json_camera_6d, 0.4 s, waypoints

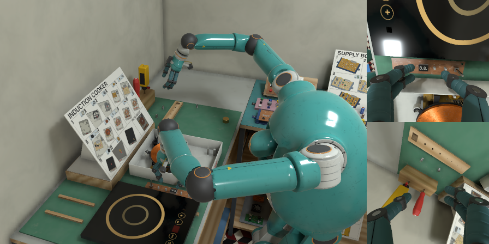R -84 -198 1689, -46 65 60, 19 74 -65, 66, tips 0 -42 145, 12 41 146, -12 41 146. L -51 220 1314, 0 84 54, -95 -17 26, 52, tips 0 35 145, 12 -34 146, -12 -34 146. Base. Camera 976, 1 -83 -55
{"right": {"position": [-0.084, -0.198, 1.689], "rotation": [0.867, 0.186, 0.463, 0.189, 0.736, -0.650], "gripper": 0.066, "thumb": [0.000, -0.042, 0.145], "index": [0.012, 0.041, 0.146], "middle": [-0.012, 0.041, 0.146]}, "left": {"position": [-0.051, 0.220, 1.314], "rotation": [-0.312, 0.517, -0.797, -0.950, -0.170, 0.262], "gripper": 0.052, "thumb": [0.000, 0.035, 0.145], "index": [0.012, -0.034, 0.146], "middle": [-0.012, -0.034, 0.146]}, "base": [0.000, 0.000, 0.000]}

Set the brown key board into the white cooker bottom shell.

{"right": {"position": [-0.008, -0.145, 1.616], "rotation": [0.701, -0.251, 0.668, 0.652, 0.605, -0.456], "gripper": 0.066, "thumb": [0.000, -0.042, 0.145], "index": [0.012, 0.041, 0.146], "middle": [-0.012, 0.041, 0.146]}, "left": {"position": [-0.050, 0.232, 1.321], "rotation": [-0.311, 0.519, -0.796, -0.950, -0.173, 0.258], "gripper": 0.052, "thumb": [0.000, 0.035, 0.145], "index": [0.012, -0.034, 0.146], "middle": [-0.012, -0.034, 0.146]}, "base": [0.000, 0.000, 0.000]}
